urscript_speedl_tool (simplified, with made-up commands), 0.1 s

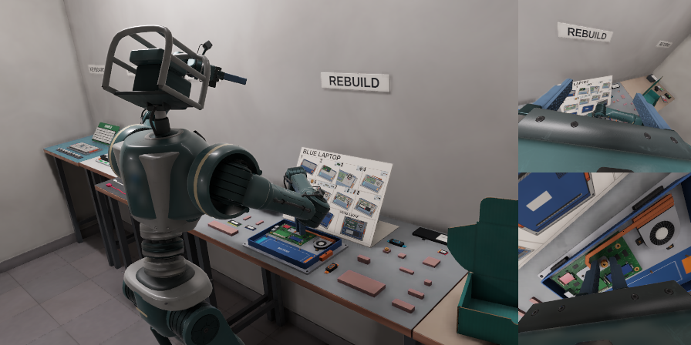R 67 774 1471, 0 100 -1, 36 -1 -93, 20. L -86 228 1527, 92 37 9, 15 -11 -98, 110. Base. Camera 811, -4 34 94, 99 11 0

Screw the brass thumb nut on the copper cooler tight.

right: speedl(in_tool([0.000, 0.000, 0.000, 0.00, -0.01, -1.96]), a=5)
right: rq_move(210)
left: speedl(in_tool([0.000, 0.000, 0.000, 0.00, 0.00, 0.00]), a=5)
left: rq_move(0)
set_base([0.000, 0.000, 0.00])
